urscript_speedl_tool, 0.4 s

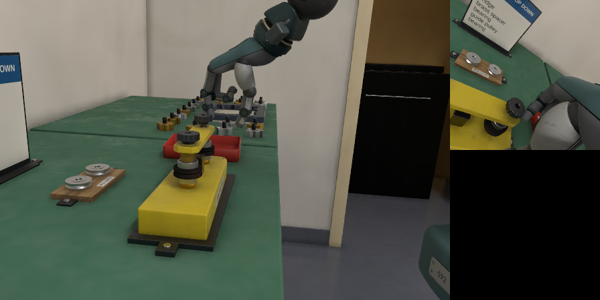R 4 114 643, -8 100 5, -85 -9 52, 29, tips 15 16 124, 14 78 126, 6 43 74. Camera 245, 1 26 96, 100 -4 0

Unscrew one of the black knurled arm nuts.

speedl(in_tool([0.006, 0.014, 0.002, 0.00, 0.00, 0.00]), a=5)
rq_move(173)
set_thumb([0.000, 0.000, 0.000])
set_index([0.003, -0.008, 0.000])
set_middle([0.000, 0.000, 0.000])
